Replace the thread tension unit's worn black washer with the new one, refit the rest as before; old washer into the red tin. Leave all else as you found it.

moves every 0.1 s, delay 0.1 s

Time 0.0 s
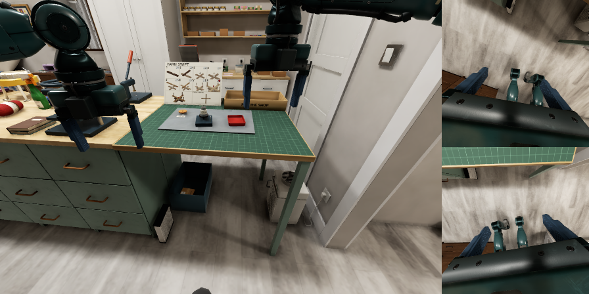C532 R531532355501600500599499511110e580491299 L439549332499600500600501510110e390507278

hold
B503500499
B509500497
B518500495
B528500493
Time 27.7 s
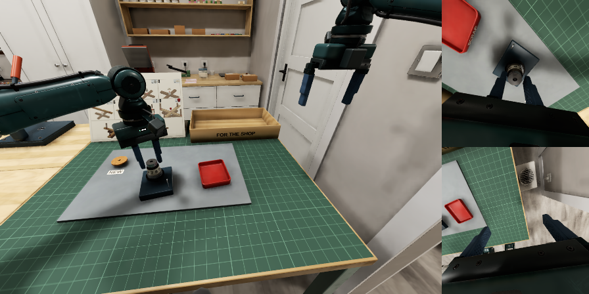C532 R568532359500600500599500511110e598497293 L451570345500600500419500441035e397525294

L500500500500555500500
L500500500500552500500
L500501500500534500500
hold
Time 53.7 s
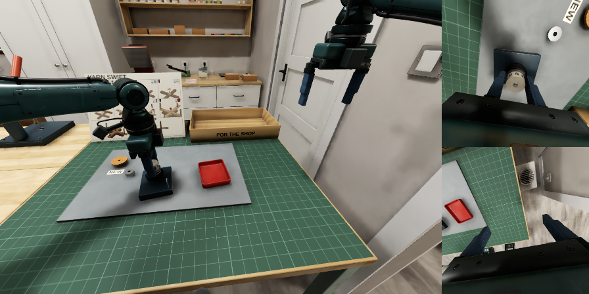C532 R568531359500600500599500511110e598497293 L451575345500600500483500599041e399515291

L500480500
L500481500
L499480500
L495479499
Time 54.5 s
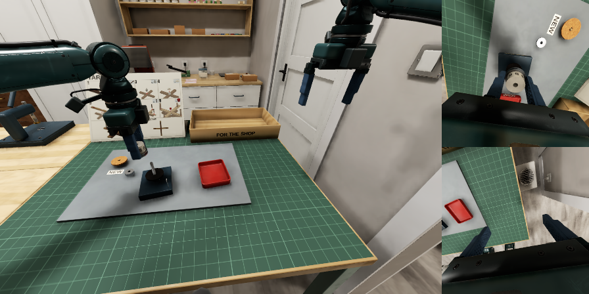C532 R568532359500600500599500511110e598497293 L446560344500600500483500599041e397510287

L458506491
L462516492
L469527493
L481535496
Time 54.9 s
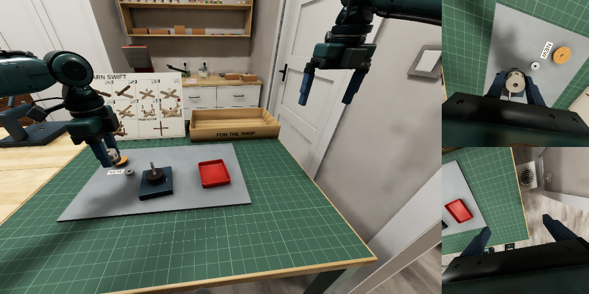C532 R568531359500600500599500511110e598497293 L429563340500600500483500599041e386513278

L491539498
L497538499e497511502
L499535500
L500527500500499500500
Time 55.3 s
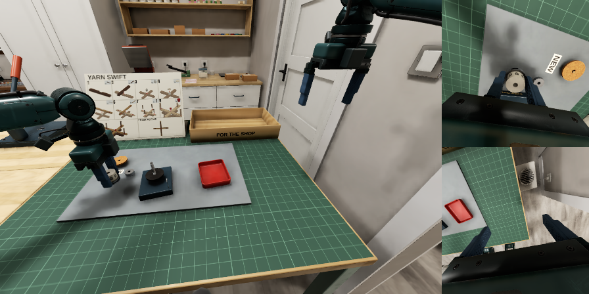C532 R568531359500600500599500511110e598497293 L423582339500600500483500599041e382520276

L500519500
L500512500
L500508500500500500512
hold
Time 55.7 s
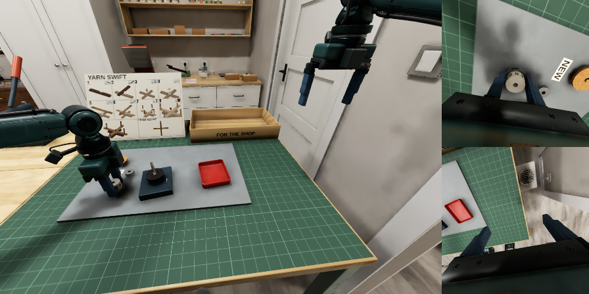C532 R568532359500600500599500511110e598497293 L423590339500600500482500598041e382524277

hold
L500500500
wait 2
L500493500
L500484500
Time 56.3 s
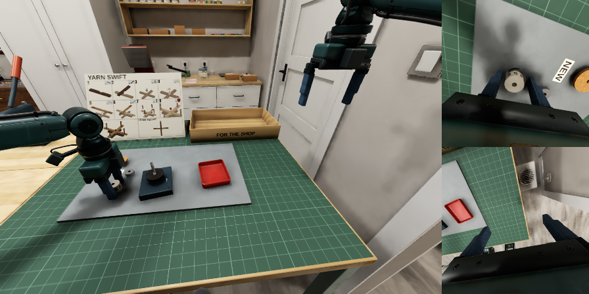C532 R568532359500600500599500511110e598497293 L423591339500600500482500598053e382524278

L500471500
L502460500500500500523e503484497
L508453502500501500500e508479500
L517454504500502500500e513479506
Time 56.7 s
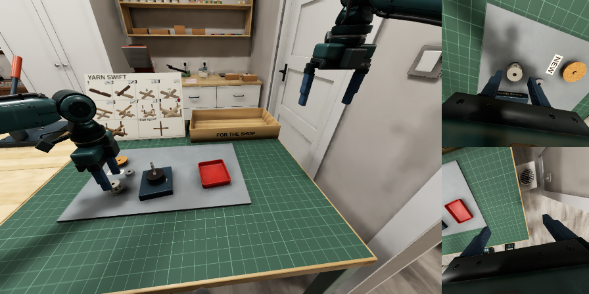C532 R568532359500600500599500511110e598497293 L423579339500600500482500598059e382520276

L532465507500502500500
L544479509500503500500
L548492510500504500500
L544500510500503500500
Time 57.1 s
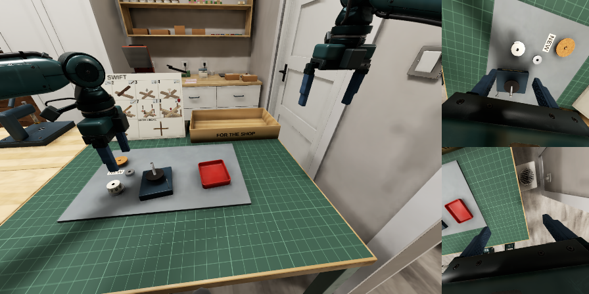C532 R568532359500600500599500511110e598497293 L436563342500600500486500599076e391512282

L532502507500502500500e522495516
L520501504500502500500
L509500502
hold
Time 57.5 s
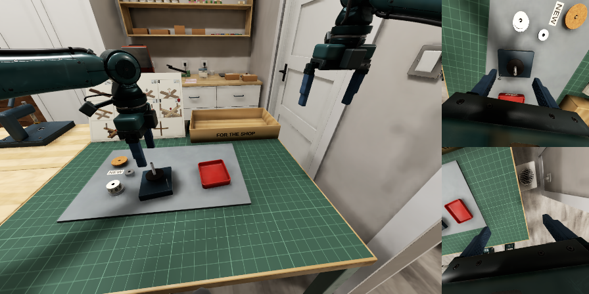C532 R568532359500600500599500511110e598497293 L451563345499600500490500599076e400510290

hold
hold
L500506500500500500486
L499512500
L499521500
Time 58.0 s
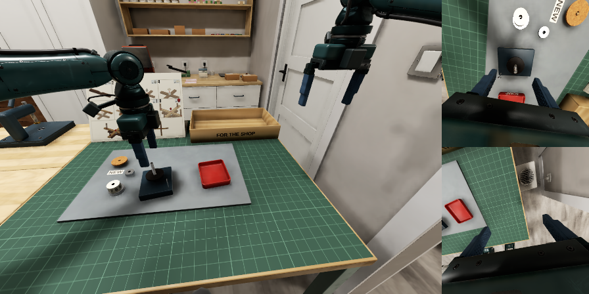C532 R568532359500600500599500511110e598497293 L452564345500600500490500599076e400511290

L500528500
L499529500
L500526500
L500519500e499505501
